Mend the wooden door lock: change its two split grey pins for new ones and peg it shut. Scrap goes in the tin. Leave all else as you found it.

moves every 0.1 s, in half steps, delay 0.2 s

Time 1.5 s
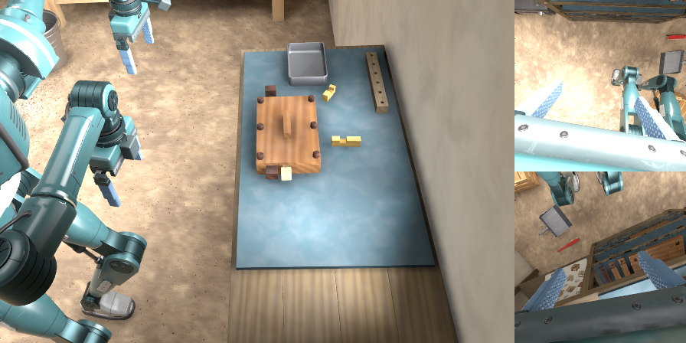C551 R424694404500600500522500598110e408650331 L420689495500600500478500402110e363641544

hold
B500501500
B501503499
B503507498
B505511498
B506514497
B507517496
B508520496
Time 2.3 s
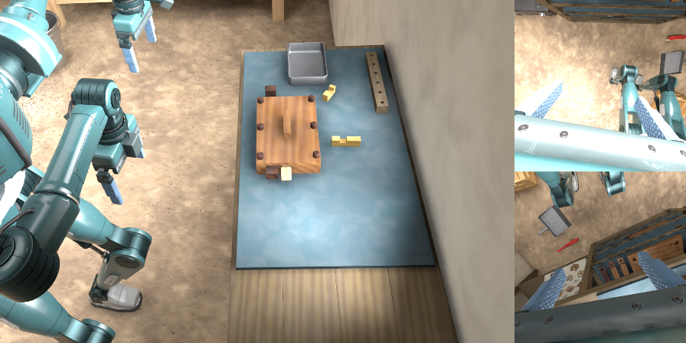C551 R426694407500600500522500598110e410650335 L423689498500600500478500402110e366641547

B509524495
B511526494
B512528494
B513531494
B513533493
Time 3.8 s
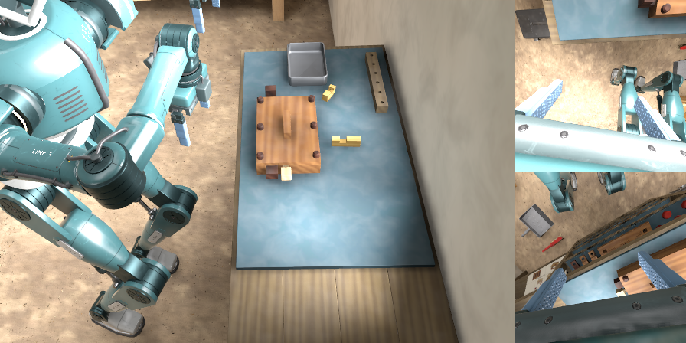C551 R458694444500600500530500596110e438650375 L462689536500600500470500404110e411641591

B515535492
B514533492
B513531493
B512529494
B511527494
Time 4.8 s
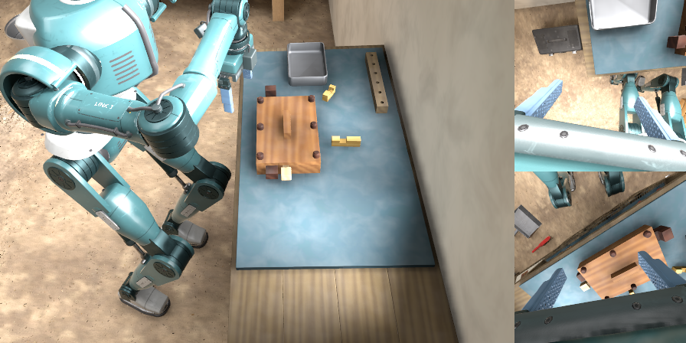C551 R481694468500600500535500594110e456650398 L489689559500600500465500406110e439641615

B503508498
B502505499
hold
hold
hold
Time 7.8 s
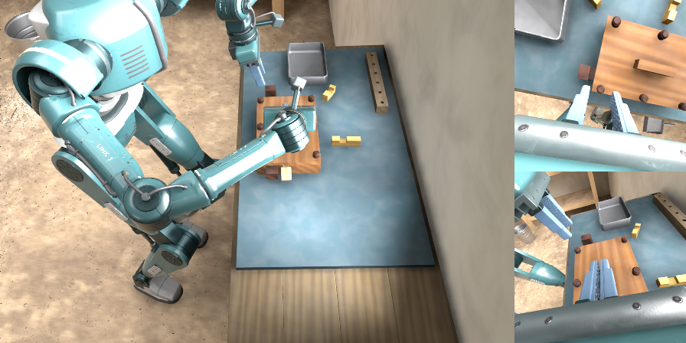C551 R507705464502550587600500498003e440686382 L491710495526597500498500400032e505664564

R500502500 L500504500499500501496
R500518497 L499518499
R499536496 L497534497
R498548494499498501500 L499546496
R498552494 L498552494
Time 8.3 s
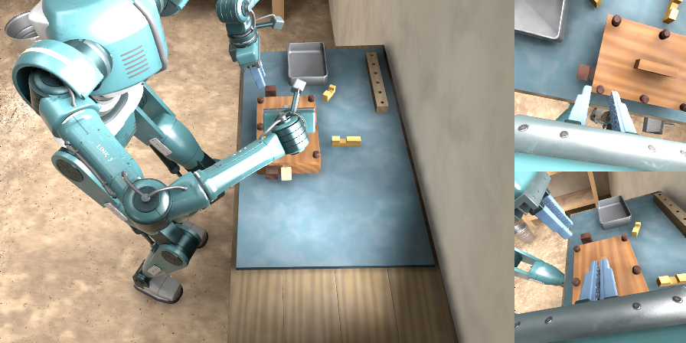C551 R507709463501550587600500498003e440687382 L491714494525597500498500400028e505666564

R499546496 L499548496
R500536497 L499540496
R499530499 L499534499
R500526500 L500526500499500499479
R499524499 L501514501
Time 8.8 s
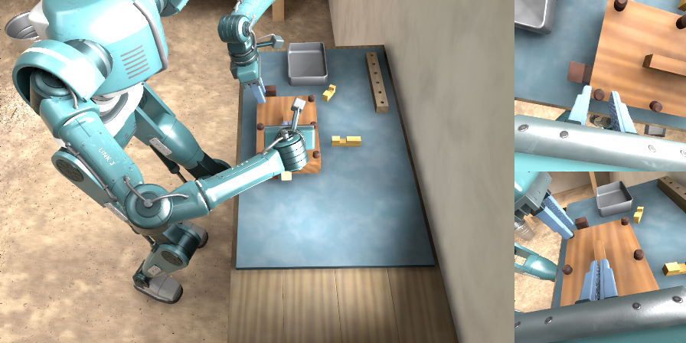C551 R507719462501550587600500499003e439692383 L491726493525597499498500400028e505673563

R499524499497500503500
L501502499
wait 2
L501500499
L501492499
L501482499
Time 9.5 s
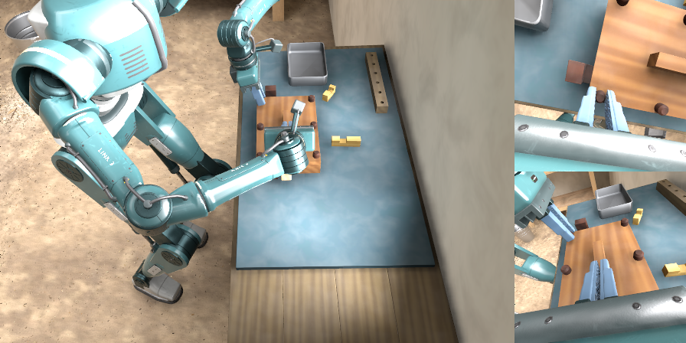C551 R507719463501548588600499499003e439693384 L491727493526596499498499400016e505674564

L501472499
L503464500
L508458503
L521458511
L549464529e487470546
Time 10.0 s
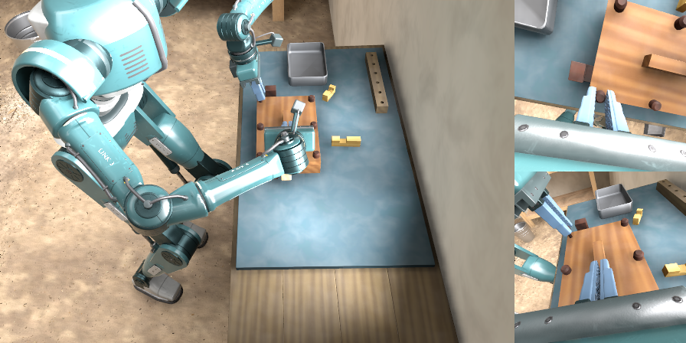C551 R507719462501548588600499499003e438693384 L492719494526596499498499400016e505671564

L578472546e476474572
L596484557e467486580
L601492560e466492570
L605496562e468492558
L608498562500500500500e470496551
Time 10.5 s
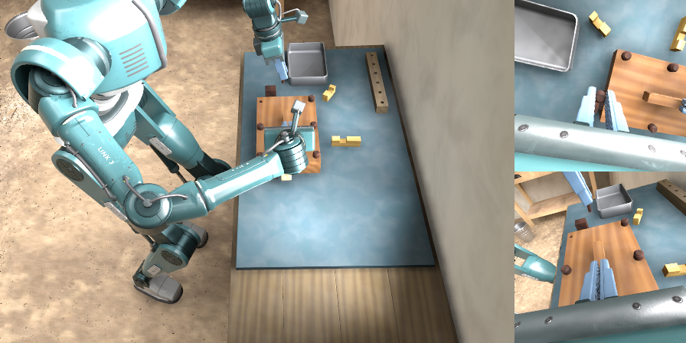C551 R507719463501548588600499499003e438692384 L515714507526597499498500400016e498665581

L605502562e475496538
L605506562
L605508562
L605510559
L607514560
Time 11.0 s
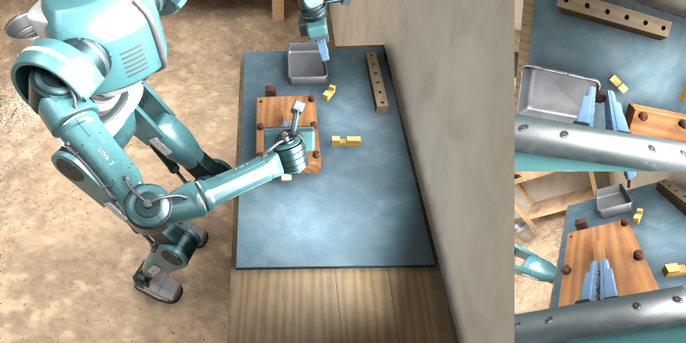C551 R507719463501548588600499499003e438693384 L543714524526597499498500400016e493665590

L605518559499502499500
L600522556
L589524549
L567526537
L544526523
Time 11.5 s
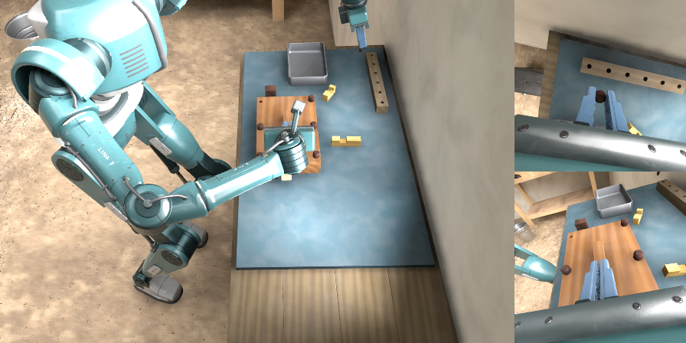C551 R507719463501548588600499499003e438693384 L567719539526597499498499400016e495667587

L521516508
hold
hold
hold
L501504499
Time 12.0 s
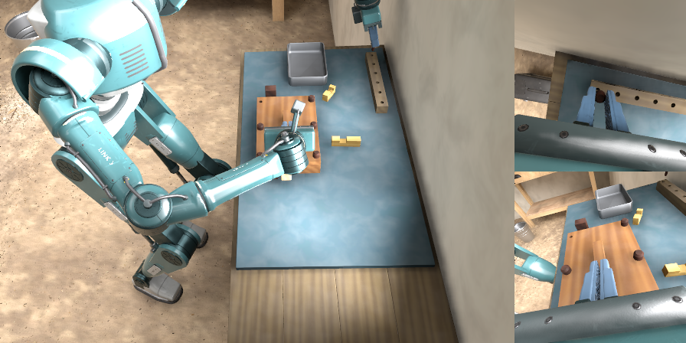C551 R507719463501548588600499499003e438693384 L573722542526596499497500400016e496668585

L503504497
L504506496
hold
hold
hold
L500514503e501494501
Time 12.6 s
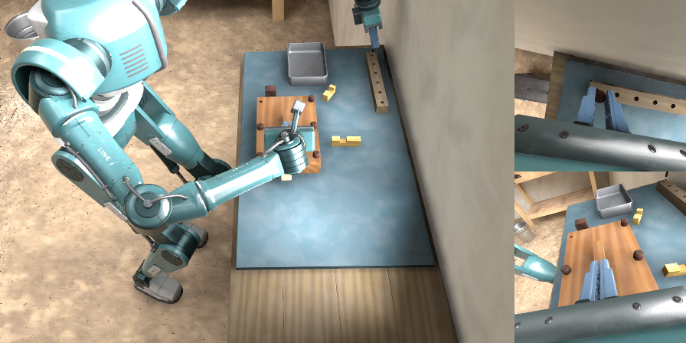C551 R507719463501548588600499499003e438693384 L573722542526597499497500400016e496669585

L498528507e497500505
L500532506
L500532500
L501530499
L501526499
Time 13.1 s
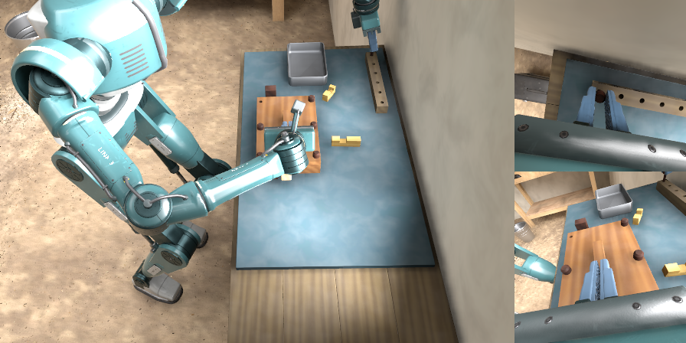C551 R507719463501548588600499499003e438692384 L572728543526597499497500400016e496670585

L503518500
hold
hold
hold
L501504499500500500512
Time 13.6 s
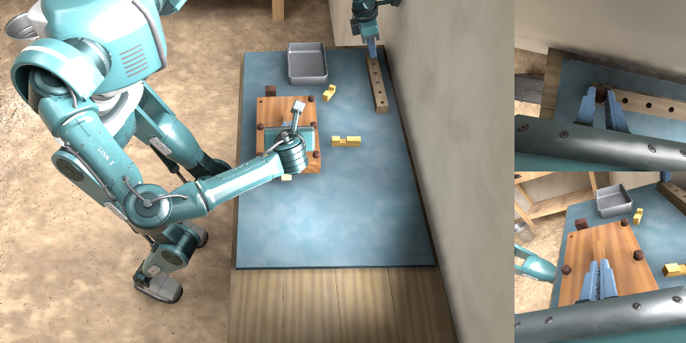C551 R507719463501548588600499499003e438692384 L572732543526597499497500400016e496671585

hold
hold
hold
L501494501501498501505
L501478501
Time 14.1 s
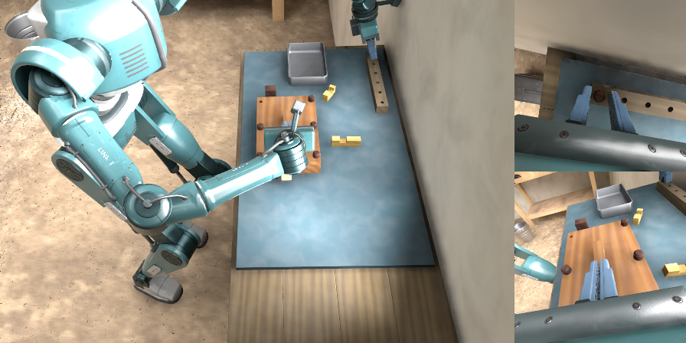C551 R507719463501548588600499499003e438692384 L572732542526597499497500400032e496671585

L492464488499500501500
L474464470
L454470448
L435474429
L423478416
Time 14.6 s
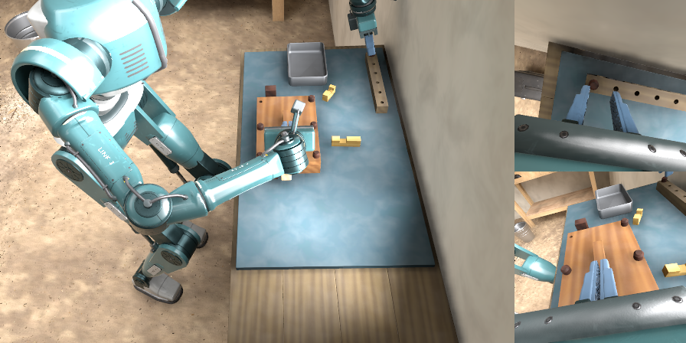C551 R507719463501548588600499499003e438692384 L567724537526597499498499400032e495668586

L418484410501500501500e509492486
L416488408e516492475
L418492410e519498467
L418498410501500501500e522502459
L415502407e526504448
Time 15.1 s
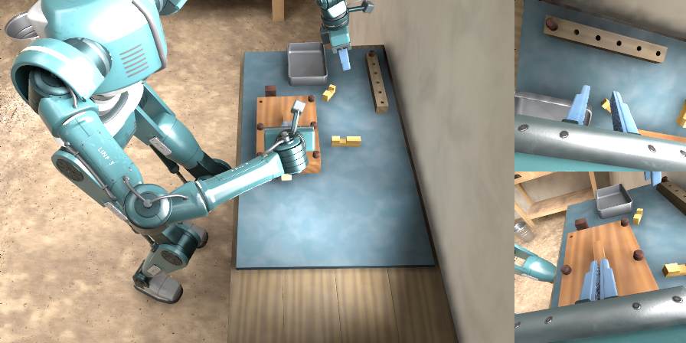C551 R507719462501548588600499499003e438692384 L544719513526597499498500400032e498667582

L423506416e525506443
L435514429e520510447
L459524454e512510465
L480532478
L496526493
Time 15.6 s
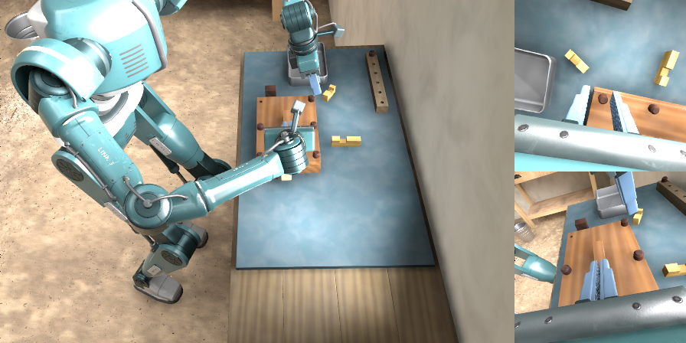C551 R507719462501548588600499499003e438692384 L525722492526597500498500400032e504669568

L500514497
hold
hold
L503502500
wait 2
L503500500
hold
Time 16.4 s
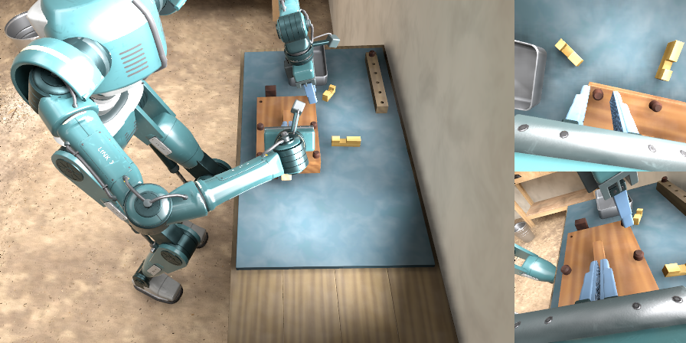C551 R507719463501548588600499499003e438692384 L525724492526597499498500400032e504670568

L503500500
hold
hold
L501514501500500500496
L501524504501502499475
L500520503
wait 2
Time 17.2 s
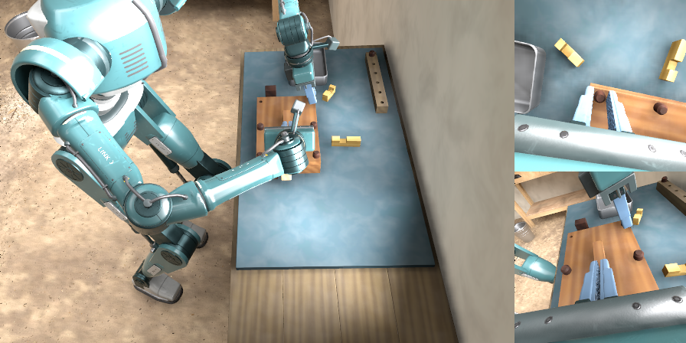C551 R507719463501548588600499499003e438692384 L524727493526597500497500400016e504672568

hold
L503494500
L503484500
L501474499
L503464500
L505460503
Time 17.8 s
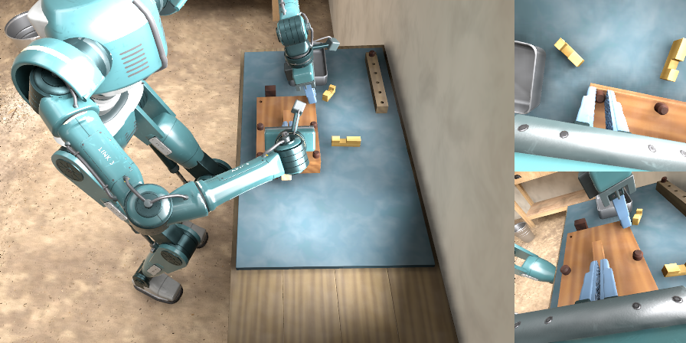C551 R507719463501548588600499499003e438692384 L524726493525597500497500400016e504671568

L514466509
L534476526
L555482545
L574488560
L586496571
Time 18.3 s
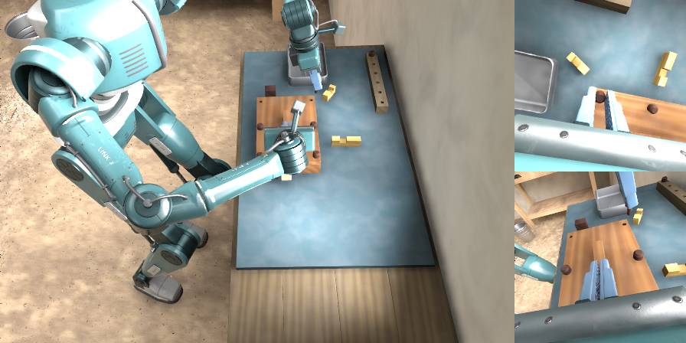C551 R507719463501548588600499499003e438692384 L531717498526597500497500400016e502667572

L590502575e484494536
L590506575e487494528
L592508574499500499500e492494518
L590514572
L585518569
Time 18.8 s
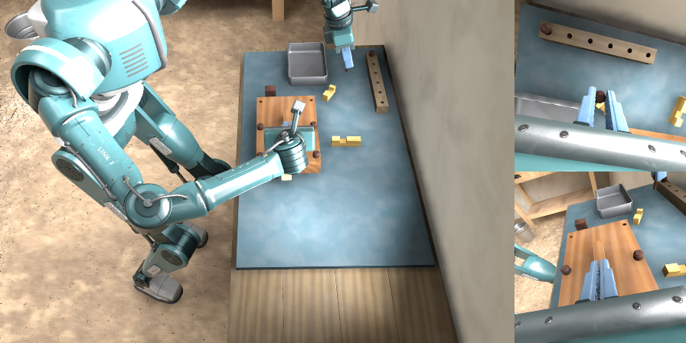C551 R507719463501548588600499499003e438693384 L555717518526597500497500400016e499666581

L576524561
L554528543
L533526522500500500500
L516518510
hold
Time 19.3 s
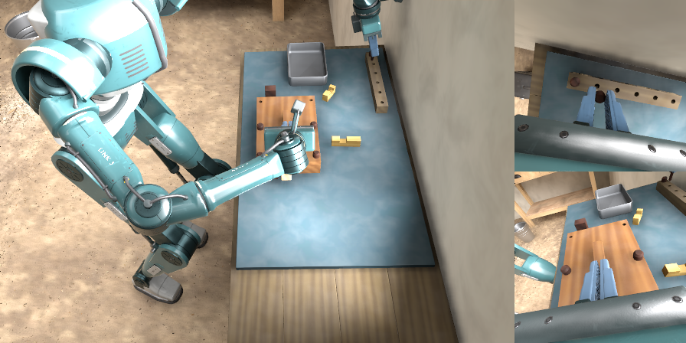C551 R507719463501548588600499499003e438693384 L572722532526597499497500400016e499668580

hold
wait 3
L500502497
hold
hold
hold
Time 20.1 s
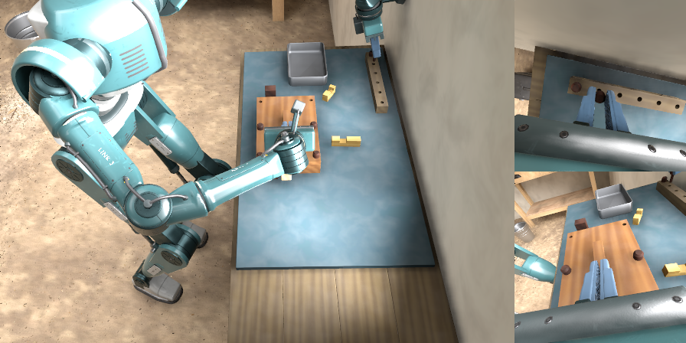C551 R507719463501548588600499499003e438693384 L572723533526597500497500400016e499669580

L500512500
L500522500
L501528501
L503528500
L501526499
L501522499
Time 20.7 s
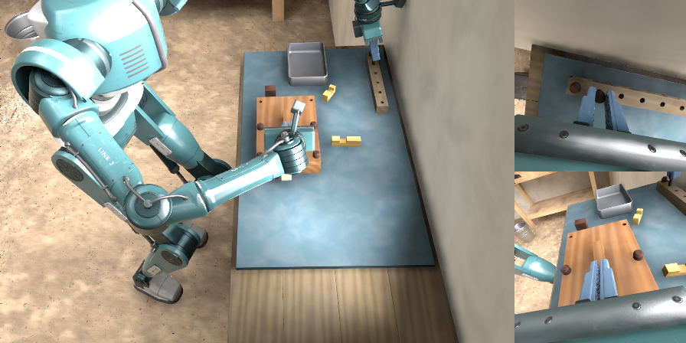C551 R507719463501548588600499499003e438693384 L572727533526597499497500400016e499671580

L501514499
hold
hold
L503502500
L503502500500500500512
hold
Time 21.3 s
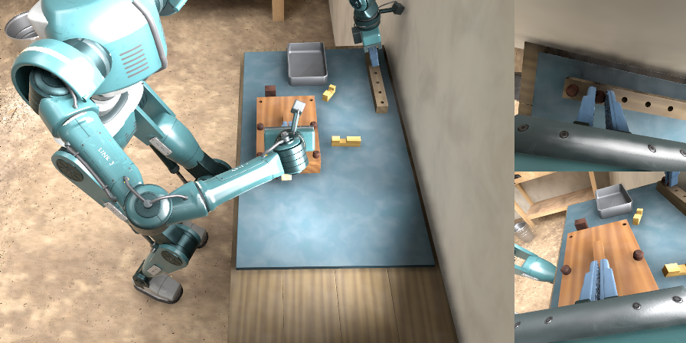C551 R507719463501548588600499499003e438693384 L572731533526597499497500400016e499672579

hold
hold
L500500500500500500505
L500486500
L500472497
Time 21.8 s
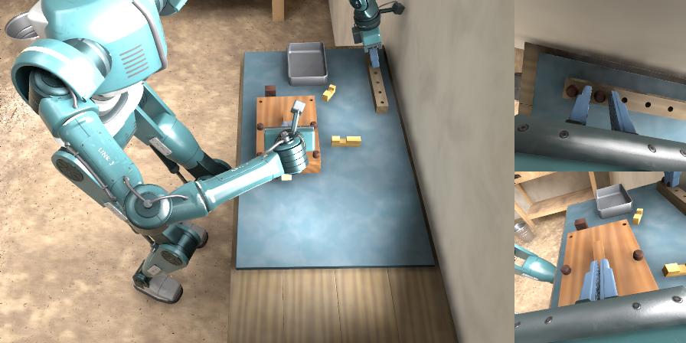C551 R507719463501548588600499499003e438693384 L572731533526597499497500400033e499672579

L485468486500502500500
L465474472501506501500
L442478452501510501500e493482514
L425482436500514500500
L414486429500516500500
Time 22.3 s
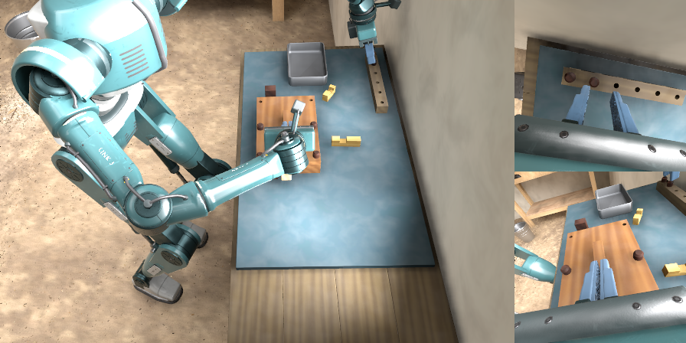C551 R507719463501548588600499499003e438693384 L562723525526596498492500400033e498668582

L408488426500516503500
L407492425500516503500
L407494425501518501500
L407494425501518501500
L407496425499516501500e518496463
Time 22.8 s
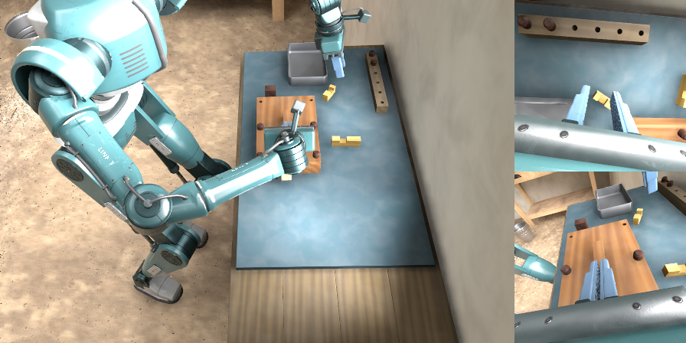C551 R507719463501548588600499499003e438692384 L537719505526596494476501403033e499668580

L408498426499516501500
L410498425501516501500
L410500425501516501500
L407504425500518503500
L410506428499516501500
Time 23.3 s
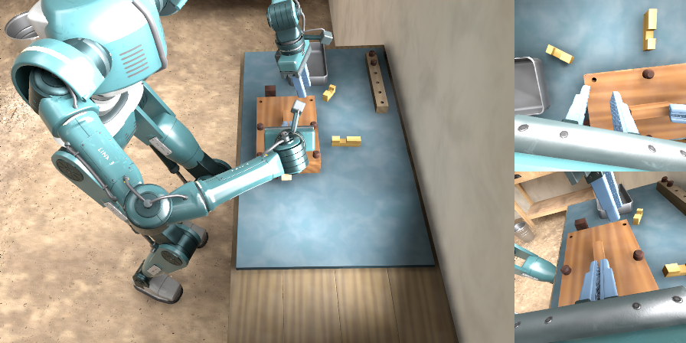C551 R507719463501548588600499499003e439693384 L514718487525597491463501407033e504668567

L412508428500516500500e515504415
L426514440501514501500e509506423
L443518454500510500500e503512436
L469526474499506501500e500514470
L488528489
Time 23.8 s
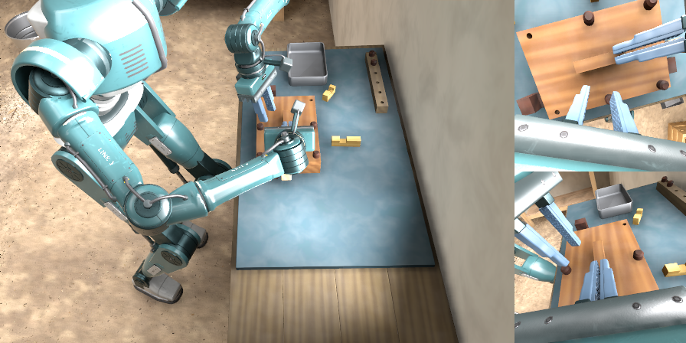C551 R507719462501548588600499499003e438692384 L491722469523597488451501413033e508671547

L500518497
hold
L503502500
hold
L501504499500500500496
L501512499
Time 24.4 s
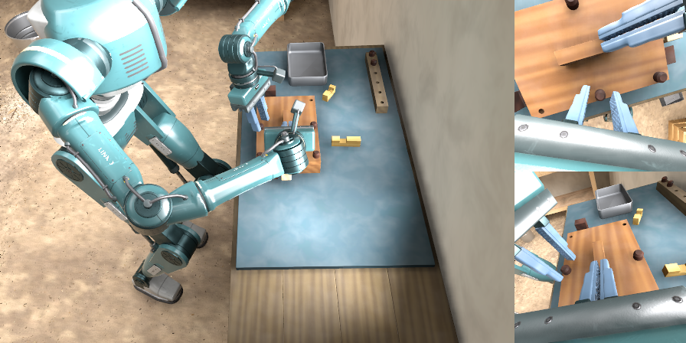C551 R507719463501548588600499499003e438693384 L490725469522597487450500413033e507673545

L501520499500500500475
L501516499
hold
hold
L501502499
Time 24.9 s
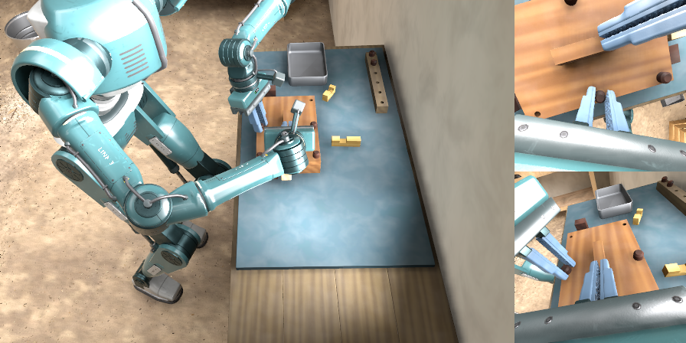C551 R507719463501548588600499499003e438693384 L490727468523597487450500413016e507674545

L501494499
L501484499
L501472499
L503464500500500500500
L510458505500498500500
L523456514500496500500
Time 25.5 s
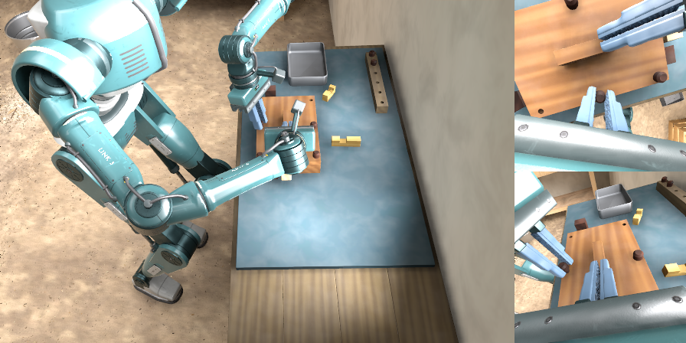C551 R507719463501548588600499499003e438693384 L490722468522597487450500413016e507672545

L553460533500492500500
L580468552501486501500
L597480564501482501500
L603490569500482500500e485488580
L606498569500482500500e483490571
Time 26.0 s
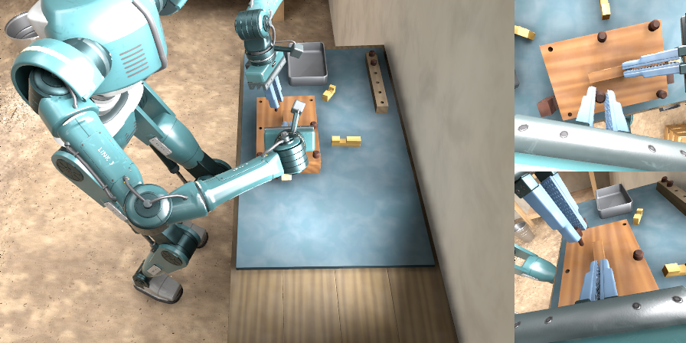C551 R507719463501548588600499499003e438693384 L509712481523597490460500408016e507667558

L605504567500482500500e482498558
L605508567500482500500e483500550
L605510567501482499500
L606512569501482499500
L603516569500482500500
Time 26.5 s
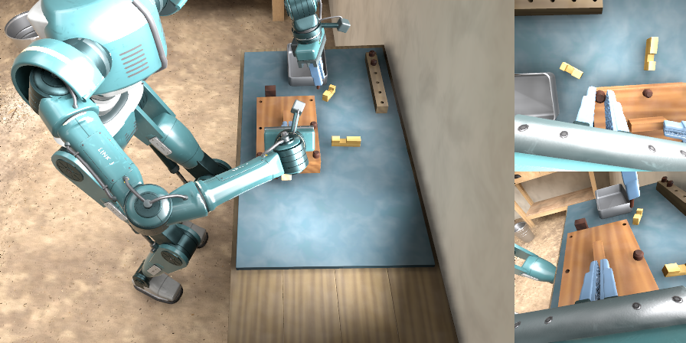C551 R507719463501548588600499499003e438693384 L535713498525597494475500403016e502666574

L602518567499482499500
L604522566499482499500
L598526563500482500500e505500490
L589528555501484499500
L567528540500488497500
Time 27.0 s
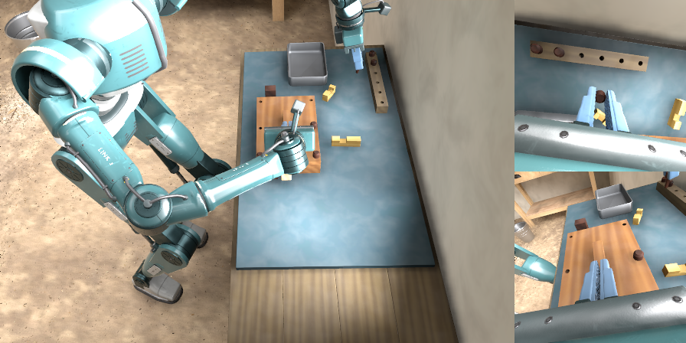C551 R507719463501548588600499499003e438693384 L562718516525597498492500400016e501667576

L540528524
L519518510500498500500
hold
L503502497
hold
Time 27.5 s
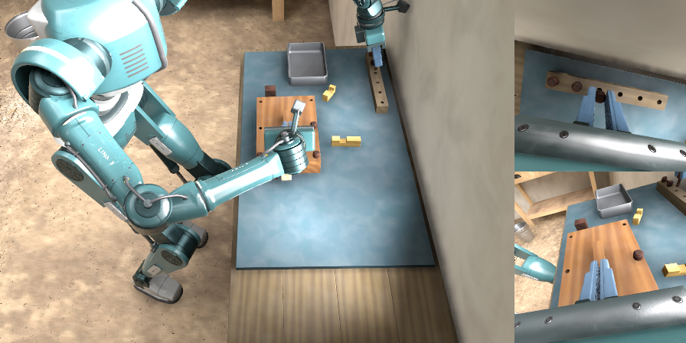C551 R507719462501548588600499499003e438693384 L572723523526597499497500400016e502669573

L501504499
L501512499
L503522500
L503528500
L501528499
L501526499
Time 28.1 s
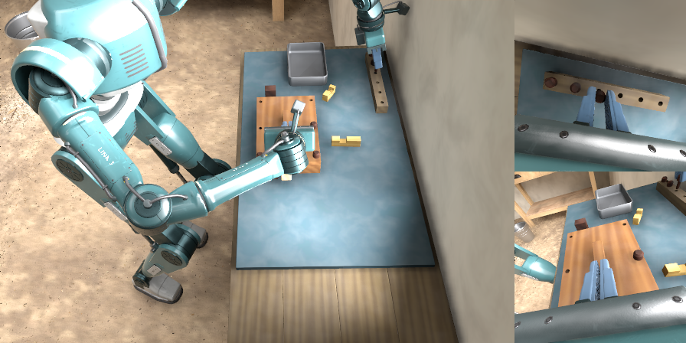C551 R507719463501548588600499499003e438693384 L572727523526597499497500400016e502670573

L501524499
L500516500
hold
L503502500
hold
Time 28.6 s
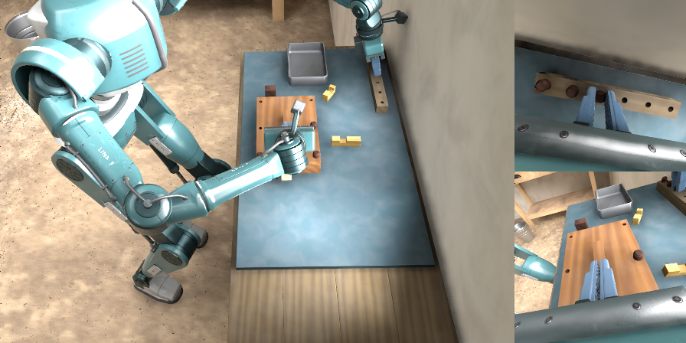C551 R507719463501548588600499499003e438693384 L572731522526597499497500400016e502672573

L501502499500500500512
hold
hold
L503502500
L503498500500500500505
L501484499
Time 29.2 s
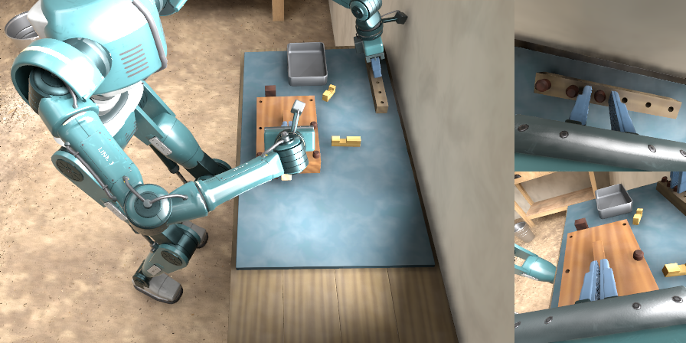C551 R507719463501548588600499499003e438693384 L572731522526597499497500400028e502672573

L498470494
L483466478500504500500
L464468457501512501500
L442472431501518501500e505486493
L426476410500522500500e505486490
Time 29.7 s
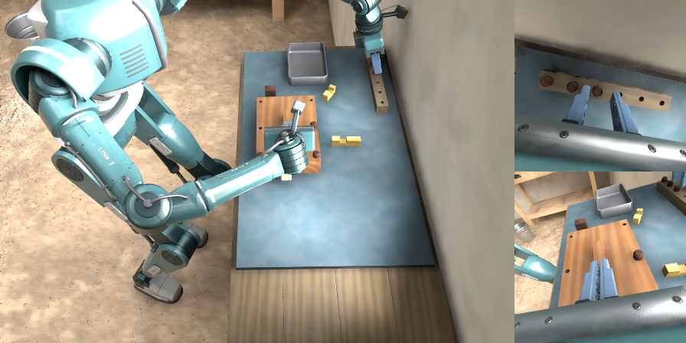C551 R507719463501548588600499499003e438693384 L568724518526597498493500400033e502670573

L418482404500524500500
L418488404501526501500
L418492401501526501500
L418496401500524500500
L415500401500524500500e515498441
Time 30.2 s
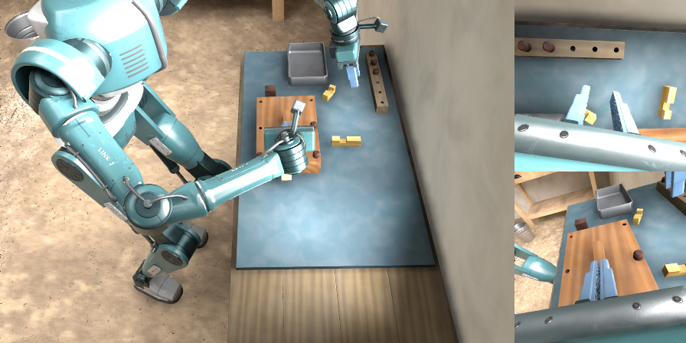C551 R507719463501548588600499499003e439693384 L546719493525597493471501404033e505668566

L419506406499524501500e512498441
L430512418499522501500
L443520433501518501500
L468528461501510501500
L490530485
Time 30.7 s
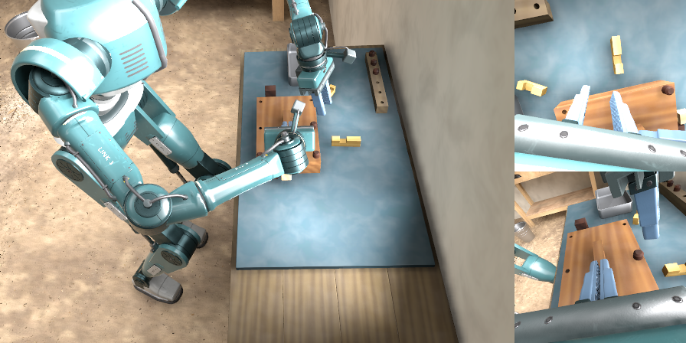C551 R507719463501548588600499499003e438692384 L527720471524596488453501412033e507669551

L500522497
hold
L501502499
L501500499500502500500
hold
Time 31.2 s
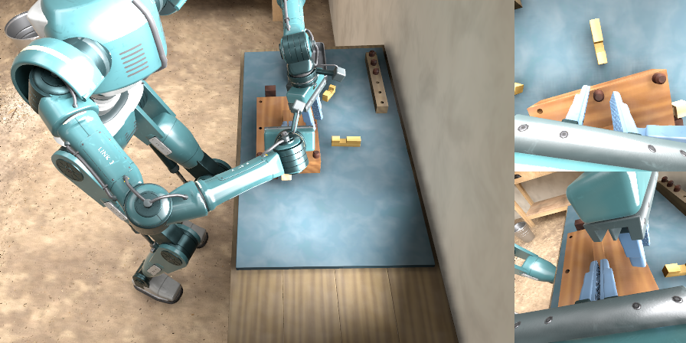C551 R507719463501548588600499499003e438692384 L524725467523597488451501413033e507672549

L503502500
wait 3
L501502501
hold
L503502500
hold
